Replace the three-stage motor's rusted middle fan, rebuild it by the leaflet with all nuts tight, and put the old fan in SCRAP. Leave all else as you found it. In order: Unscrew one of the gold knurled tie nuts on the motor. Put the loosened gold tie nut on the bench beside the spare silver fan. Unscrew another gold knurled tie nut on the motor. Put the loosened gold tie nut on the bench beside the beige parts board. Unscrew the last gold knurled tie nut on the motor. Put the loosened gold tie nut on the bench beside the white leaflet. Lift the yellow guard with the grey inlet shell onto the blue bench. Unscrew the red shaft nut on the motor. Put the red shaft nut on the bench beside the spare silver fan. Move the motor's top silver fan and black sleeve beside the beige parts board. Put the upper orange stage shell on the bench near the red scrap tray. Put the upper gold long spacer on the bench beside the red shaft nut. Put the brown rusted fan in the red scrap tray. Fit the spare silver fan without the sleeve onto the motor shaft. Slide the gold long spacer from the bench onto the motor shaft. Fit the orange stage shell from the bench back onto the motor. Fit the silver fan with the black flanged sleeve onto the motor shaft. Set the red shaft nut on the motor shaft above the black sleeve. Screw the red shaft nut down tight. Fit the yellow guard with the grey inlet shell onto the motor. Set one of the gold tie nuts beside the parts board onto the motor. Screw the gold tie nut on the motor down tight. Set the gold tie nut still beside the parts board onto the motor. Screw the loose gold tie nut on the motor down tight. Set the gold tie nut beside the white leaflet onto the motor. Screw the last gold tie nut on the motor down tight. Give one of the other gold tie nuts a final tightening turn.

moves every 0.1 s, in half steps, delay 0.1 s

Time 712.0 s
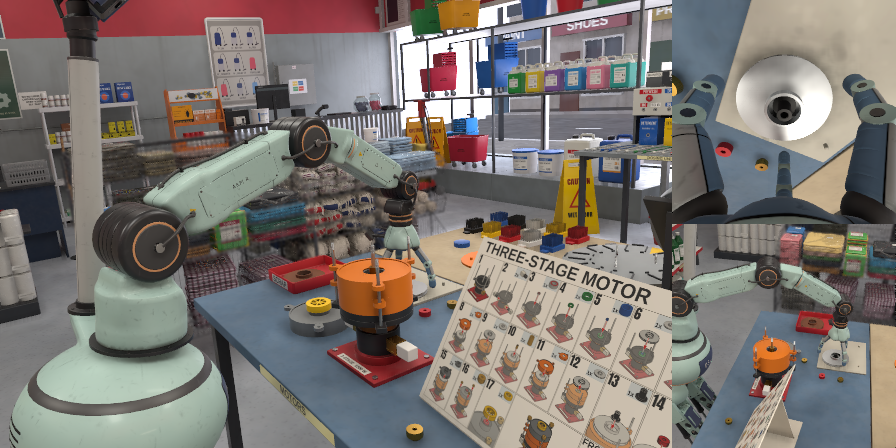C514 R534621585499600500585500553140t500422647i568538647m433539647e481521527

R500518500t500505500m504497500
Rt500502500i497498500m504498500
R500502500t500502500i496498500m504498500
Rm504498500
Rt500502500i497499500m504498500
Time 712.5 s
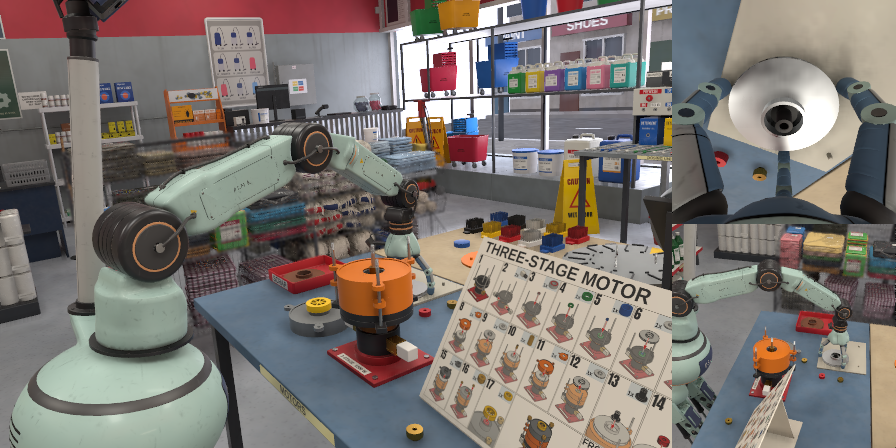C514 R534625585500600500585500553125t500430647i561535647m439535646e481524528

Rt500503500i496498500m505497500
Rt500503500m505497500
Rt500498500i501500500m505497500
Rt500502501i497498501m505497501
Rt500507501i490494502m510494502
Rt500513502i483491502m516491502
R498500501t500512501i483491501m517490501
R498488501m517491501
R500472500i485490501
R500444497
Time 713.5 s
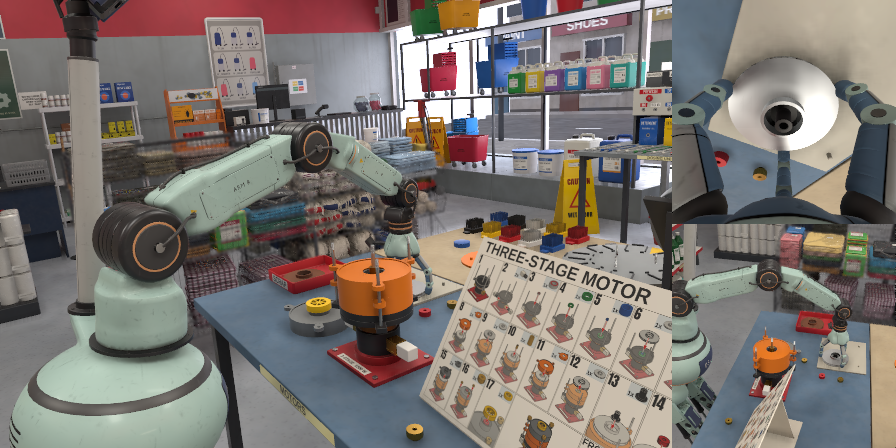C514 R534624585500600500585500553118t500432647i558534647m443533646e481523528

R500420493
R497402487
R494400479
R491400472
R489402463
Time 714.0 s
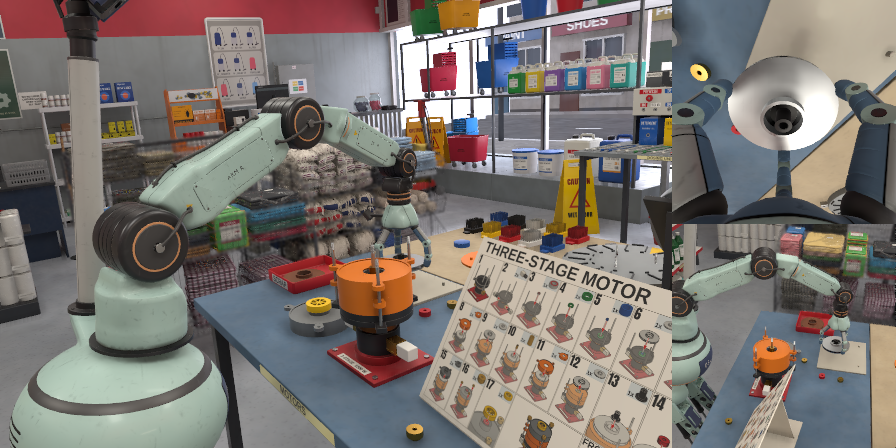C514 R534603583500600501585500553118t500431647i558534647m443533647e478509523

R488406451
R485414441
R481424432
R480430425
R478440416
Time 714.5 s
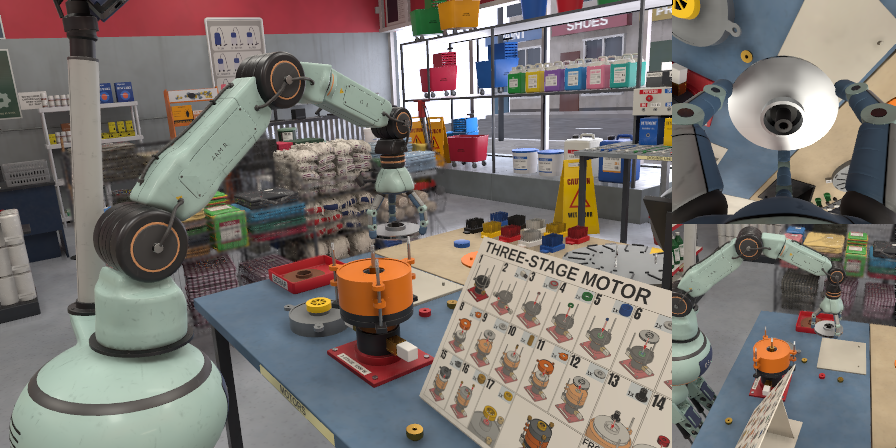C514 R530579568500600501585500553118t500431647i558534647m443533647e470488511

R478450411
R475458408
R474466404
R475472401
R475478401
